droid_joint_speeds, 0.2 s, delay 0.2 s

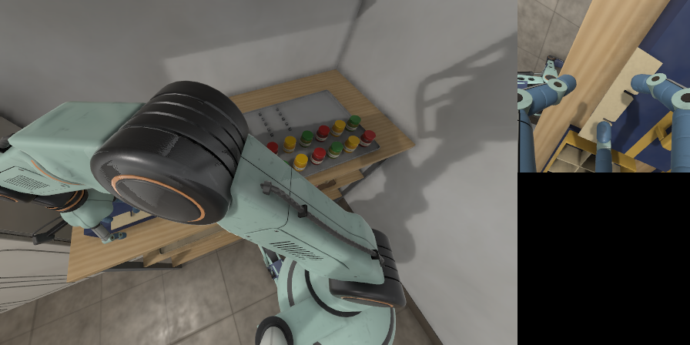R joints -58 36 74 -6 66 60, 294 501 936, -6 2 -100, 100 0 -6, 66, tips 0 -41 147, 36 20 147, -36 21 147. Torso joints 203. Base. Camera 37 185 1433, 44 -19 -88, -39 -92 0

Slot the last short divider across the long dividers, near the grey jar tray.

[-0.27, -0.18, 0.52, -0.89, -0.42, 0.84, 0.67, 0.000, -0.014, -0.002, 0.003, 0.002, -0.007, -0.003, 0.001, -0.007, 0.000, 0.000, 0.000, 0.00]
